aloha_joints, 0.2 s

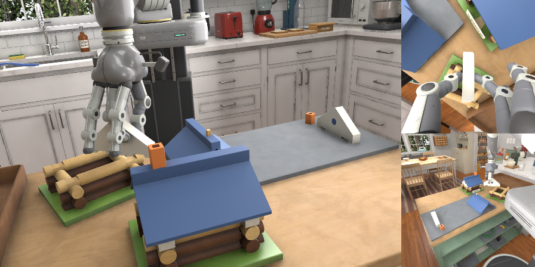R joints -30 54 -44 93 30 58 -23, 669 -9 166, 5 -2 -100, 91 -41 5, 18, tips 0 -22 175, 30 94 176, 0 19 177, -30 95 176. Torso joints 866. Base. Camera 1346 147 410, -93 -1 -36, 2 100 -7
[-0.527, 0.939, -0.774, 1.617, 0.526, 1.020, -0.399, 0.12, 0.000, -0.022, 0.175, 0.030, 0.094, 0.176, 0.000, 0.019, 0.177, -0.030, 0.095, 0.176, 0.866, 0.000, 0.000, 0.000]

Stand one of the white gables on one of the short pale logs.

[-0.468, 0.975, -0.815, 1.586, 0.543, 1.056, -0.326, 0.02, 0.000, 0.004, 0.163, 0.030, 0.094, 0.176, 0.000, -0.018, 0.157, -0.030, 0.094, 0.177, 0.867, 0.000, 0.000, 0.000]
